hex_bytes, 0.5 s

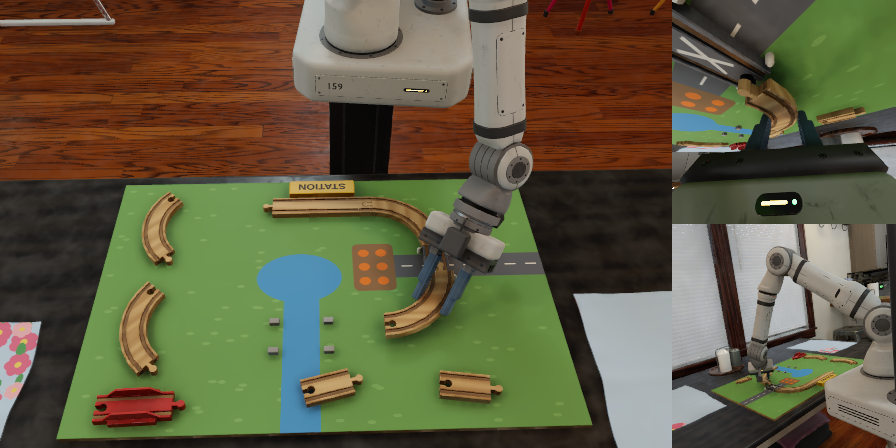R 147 785 571, -40 74 -54, 80 0 -61, 37. Camera 828, 0 74 68, 100 0 0

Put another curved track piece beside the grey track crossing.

81080483880A805806C01
